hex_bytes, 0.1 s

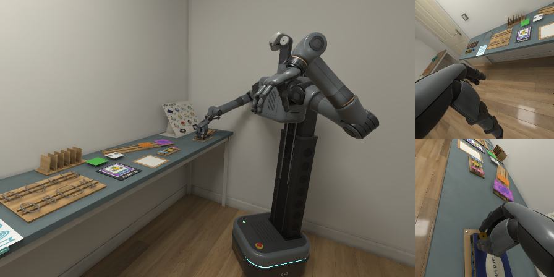R -31 422 1580, 0 100 0, -87 0 -48, 14, tips 17 33 123, 25 64 125, 6 62 124, -13 40 66. L 215 81 691, 0 100 0, 97 0 25, 96, tips 17 13 122, 29 -106 123, 6 -107 125, -18 -107 121. Base. Camera 1257, 1 27 96, 100 -3 0

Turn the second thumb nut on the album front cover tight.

80F8037FD7F97F59AFFEE80F87879D7F37BD7D58007BE7DD800800800800800800800800800000800800800800800800800800800800800800800800800
